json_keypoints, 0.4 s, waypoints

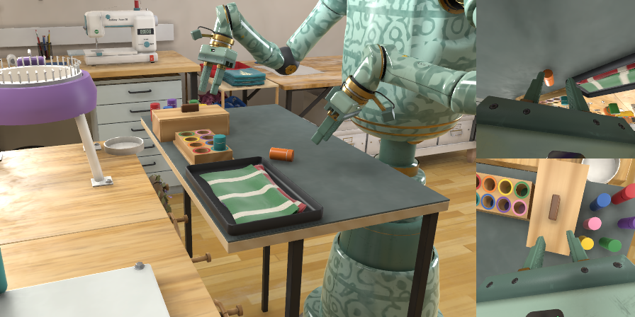R 477 -264 122, 35 15 -93, 40 -92 0, 40. L 327 127 82, 38 -36 -85, 80 59 11, 40. Base. Camera 884 1049 427, -33 -87 -35, -94 35 1
{"right": {"points": [435.7, -282.3, 233.1, 465.4, -236.5, 122.1, 489.3, -291.5, 122.0]}, "left": {"points": [281.2, 171.0, 183.4, 351.4, 145.2, 84.8, 303.2, 109.6, 78.3]}, "base": [0.0, 0.0, 0.000]}

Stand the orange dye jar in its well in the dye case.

{"right": {"points": [434.6, -337.4, 222.0, 460.5, -290.0, 110.7, 488.9, -342.8, 111.0]}, "left": {"points": [274.7, 139.2, 148.4, 356.3, 112.7, 58.6, 312.5, 65.8, 55.6]}}
